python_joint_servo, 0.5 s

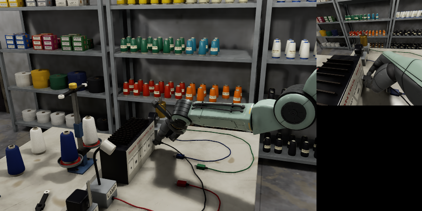R joints 9 31 52 -39 -51 113, 794 -204 59, 60 4 -80, -2 -100 -7, 3, tips 18 42 148, 21 73 150, 8 54 76, -14 52 67. Torso joints 735. Camera 316 767 599, 41 -84 -34, -90 -43 -3
arm.servo_j([0.156, 0.534, 0.908, -0.682, -0.891, 1.967])
arm.gripper.move(0.003)
arm.move_thumb(0.018, 0.042, 0.148)
arm.move_index(0.021, 0.073, 0.150)
arm.move_middle(0.008, 0.054, 0.076)
arm.move_ring(-0.014, 0.052, 0.067)
torso.move(0.735)

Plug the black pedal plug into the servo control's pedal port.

arm.servo_j([0.149, 0.573, 0.846, -0.688, -0.887, 2.008])
arm.gripper.move(0.000)
arm.move_thumb(0.025, 0.062, 0.142)
arm.move_index(0.025, 0.052, 0.142)
arm.move_middle(0.008, 0.055, 0.075)
